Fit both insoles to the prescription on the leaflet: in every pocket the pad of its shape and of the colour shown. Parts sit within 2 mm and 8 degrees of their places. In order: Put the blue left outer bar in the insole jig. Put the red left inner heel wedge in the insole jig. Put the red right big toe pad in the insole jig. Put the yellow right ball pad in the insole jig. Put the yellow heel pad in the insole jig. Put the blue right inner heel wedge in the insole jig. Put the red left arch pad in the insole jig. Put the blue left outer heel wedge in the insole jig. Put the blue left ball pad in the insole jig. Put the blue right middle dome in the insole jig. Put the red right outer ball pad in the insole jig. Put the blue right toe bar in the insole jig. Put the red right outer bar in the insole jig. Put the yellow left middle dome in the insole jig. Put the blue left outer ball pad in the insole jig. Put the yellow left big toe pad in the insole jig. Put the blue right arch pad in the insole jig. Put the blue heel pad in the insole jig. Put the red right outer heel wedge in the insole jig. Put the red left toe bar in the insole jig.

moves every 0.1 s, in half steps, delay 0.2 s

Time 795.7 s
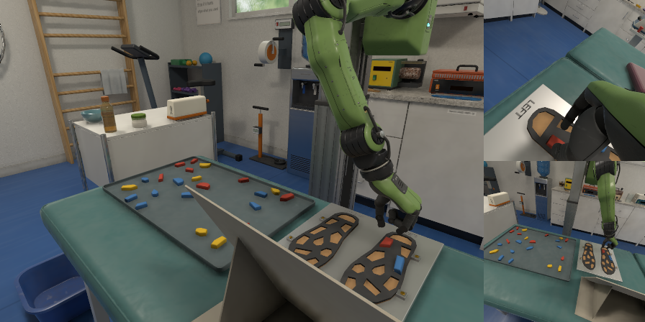C521 R582597397497599516581512443012t515527624i515566625m506543574r490540566e538483428

R496500502 B485501451
B482501442
R498500501 B480501436
B478501431
B477502425
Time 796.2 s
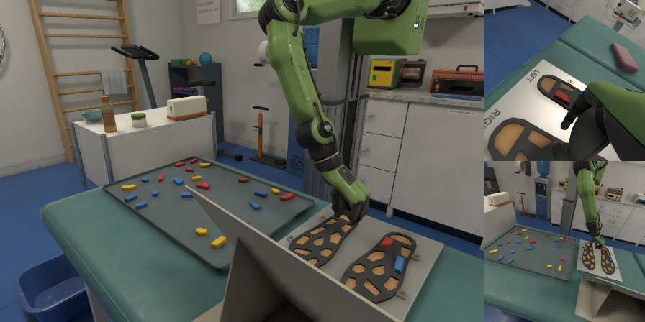C521 R554598412500599517570512430012t515527624i515566625m506543574r490540566e515483452

B476502422
B476502425
B476502426
B478502428
B479502434
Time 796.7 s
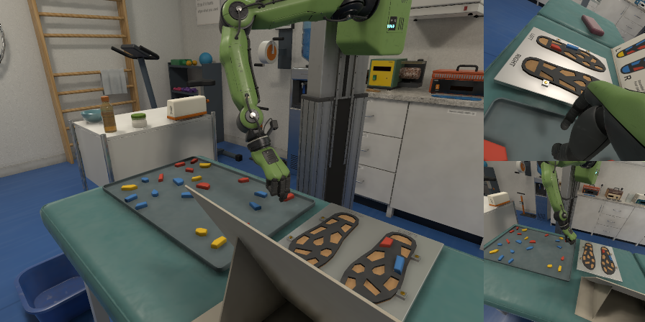C521 R516598445505599516547512412012t515527624i515566625m506543574r490540566e490483495

B481501441
B484501448
B487501457
B490501467
B493501478
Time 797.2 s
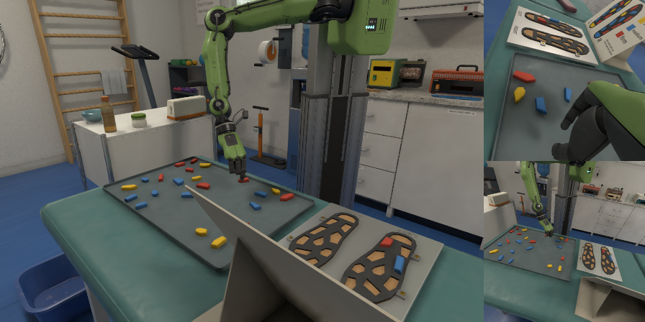C521 R494597479509599514525511404012t515527624i515566625m506543574r490540566e481483531

R503500496 B496500489
hold
hold
hold
R500500500
